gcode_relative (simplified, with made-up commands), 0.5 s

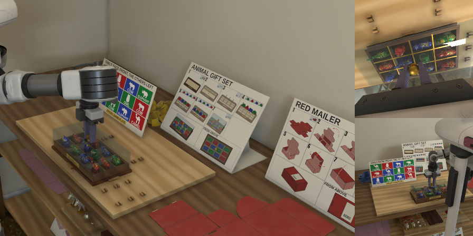R 565 -56 110, -1 1 -100, -22 -97 0, 24. Base. Camera -390 -1162 913, 71 54 -44, 63 -78 5

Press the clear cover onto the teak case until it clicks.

G91 G1 X-0.1 Y0.5 Z-12.6 A-0.2 B-0.1 C0.0 S0.0
